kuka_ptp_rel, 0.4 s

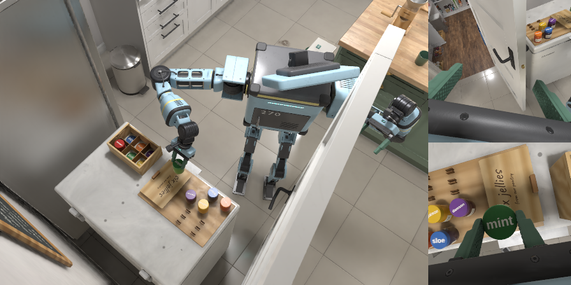R joints 94 87 -82 129 -113 82 72, 390 -441 1044, 35 -19 -92, -49 -87 -1, 49. L joints 22 61 59 141 -66 95 -15, 268 338 1285, 67 -55 -50, -74 -54 -39, 110. Torso joints 496. Base. Camera 1090 -185 2589, -48 -6 -88, -17 98 2

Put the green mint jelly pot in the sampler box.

R: PTP_REL {A1 2.91, A2 11.52, A3 -4.45, A4 -7.09, A5 3.73, A6 -8.15, A7 -17.77}
R: GRIP(39.4)
L: PTP_REL {A1 0.03, A2 0.06, A3 -0.01, A4 0.03, A5 0.02, A6 -0.05, A7 0.06}
